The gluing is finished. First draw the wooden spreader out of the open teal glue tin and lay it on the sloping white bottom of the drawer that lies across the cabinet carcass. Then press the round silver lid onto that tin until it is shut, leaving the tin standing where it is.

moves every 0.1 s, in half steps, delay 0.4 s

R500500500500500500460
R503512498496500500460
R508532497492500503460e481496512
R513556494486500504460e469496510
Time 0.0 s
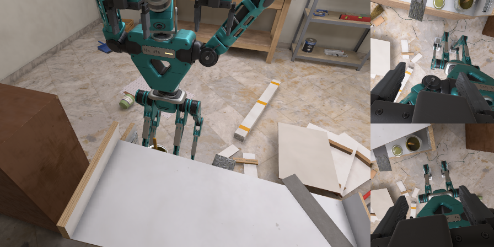C544 R457575421500600500404500526094e423548481 L522575432500600500404500526094e570555475

R520576490480500506460e459498507
R524588490475500506467e460500499
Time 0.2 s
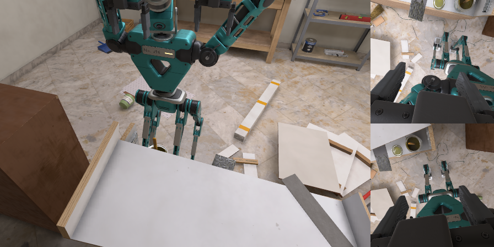C544 R457575421500600499404500526092e423548481 L522575432500600500404500526094e570555475

R524592490474500507500e464504492
R524594490474500507500e474510481
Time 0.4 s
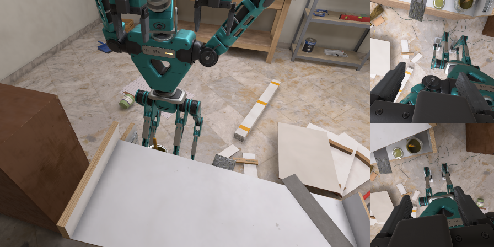C544 R458578421499600497404500526078e422547482 L522575432500600500404500526094e570555475

R526594489474500507500e483514473
R526594489474500507500e492516465
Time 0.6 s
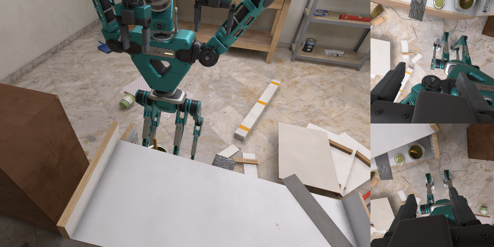C544 R460586420497599490404500526060e417547482 L522575432500600500404500526094e570555475

R527594490474500507500e505518459
R527592490474500507500e525514468
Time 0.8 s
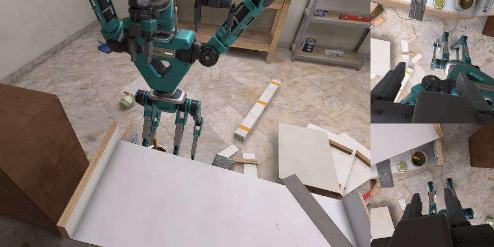C544 R463599419493597477404500526038e414547482 L522575432500600500404500526094e570555475

R526590489471500506500e548508482
R523592488474502507500e559512477
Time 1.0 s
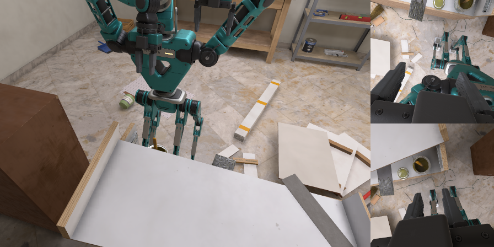C544 R466609417491594468404500526036e412549479 L522575432500600500404500526094e570555475

R523592488474500507500e562522464
R519594481475500506500e553540446
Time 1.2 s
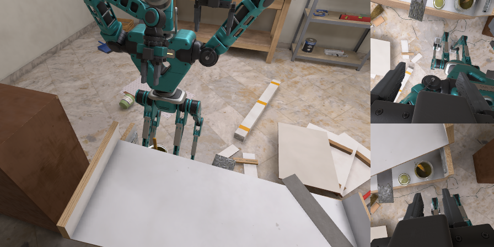C544 R469620416488590458403500526036e412551474 L522575432500600500404500526094e570555475

R514592477480500506500e550550440
R510590470483500503500e538562432
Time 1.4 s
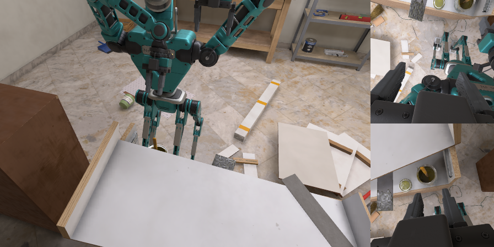C544 R472630415486585449404500526036e417552472 L522575432500600500404500526094e570555475

R504586465487500501500e518576423
R497578462491500501500e499582427
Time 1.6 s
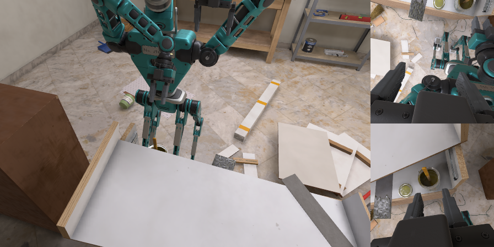C544 R474637414484581443404500526036e424554468 L522575432500600500404500526094e570555475

R494564464494500501500e488578439
R495546470e484562456
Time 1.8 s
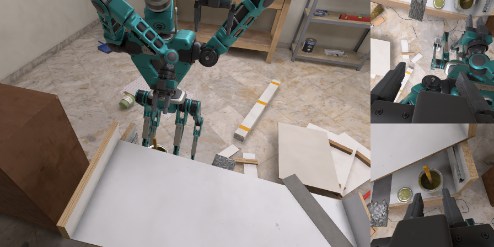C544 R476650411482574436404499526036e430560461 L522575432500600500404500526094e570555475

R495530477e485542472
R495516489e492522486
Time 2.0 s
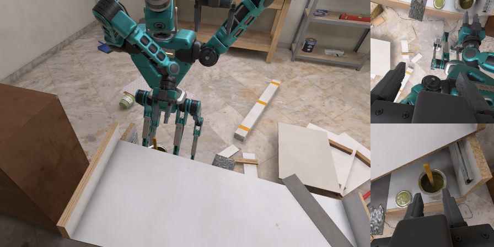C544 R476660407482572433404500526036e433568453 L522575432500600500404500526094e571555475

R498506497e497508495
hold
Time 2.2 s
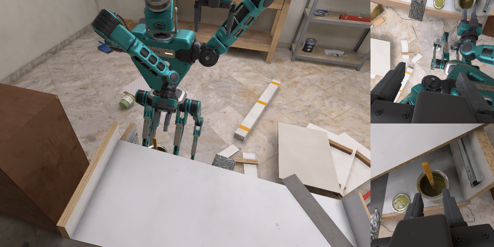C544 R476666403481570431404500526036e431577446 L522575432500600500404500526094e571555475

hold
R501502497500500500492
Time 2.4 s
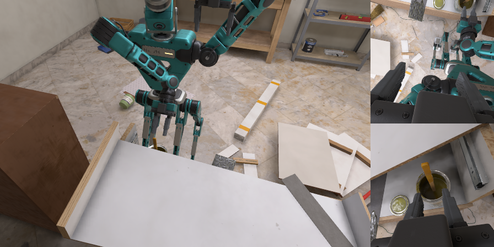C544 R475669401481570431404500526036e430582443 L522575432500600500404500526094e571555475

R498510485e488520489
R496520474502500499500e477540479
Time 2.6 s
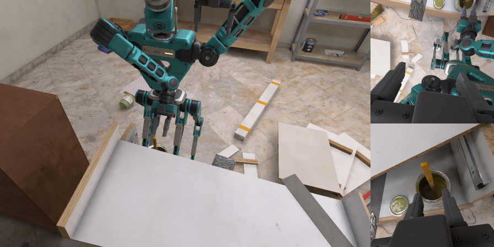C544 R475670401481570431404500526036e429583442 L522575432500600500404500526094e570555475

R492528468e474548476
R492528468e475548478
R495524473e476550480
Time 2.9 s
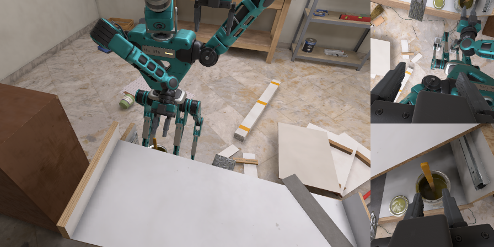C544 R475670401481570431404500526036e430583442 L522575432500600500404500526094e570555475

R495522477502500499500e479544485
R496520482e484536489
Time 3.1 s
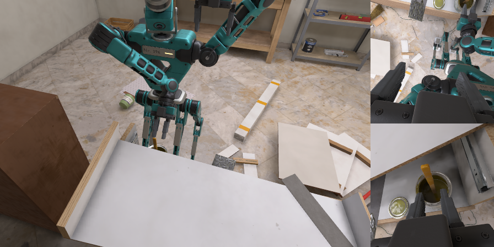C544 R475672398482571432404500526028e427587440 L522575432500600500404500526094e570555475

R495514484500500500500e489526493
R497508492e495516496
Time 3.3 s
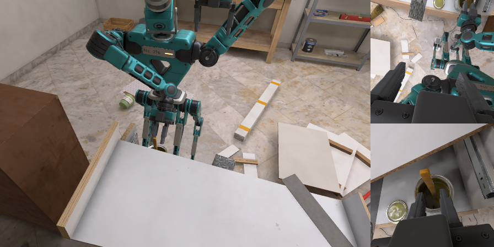C544 R474675394482571432404500527028e424593437 L522575432500600500404500526094e570555475

hold
R500500500
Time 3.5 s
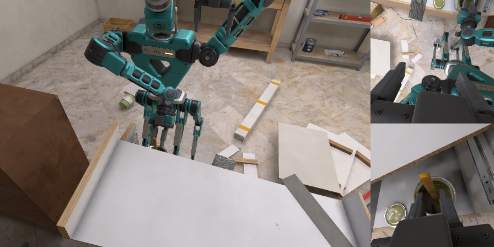C544 R473678392482571432404500527028e422598435 L522575432500600500404500526094e570555475

R500500500500500500472
hold
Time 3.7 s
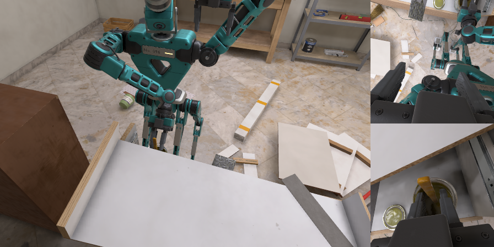C544 R473679390482571433404500527028e421601434 L522575432500600500404500526094e570555475

hold
hold
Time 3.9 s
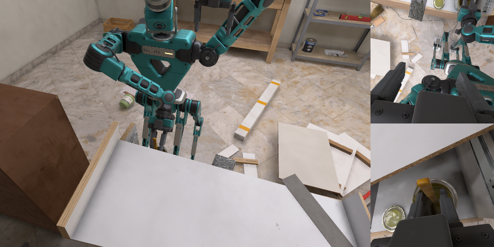C544 R472680389482571432404500527028e420602434 L522575432500600500404500526094e570555475

hold
hold
hold
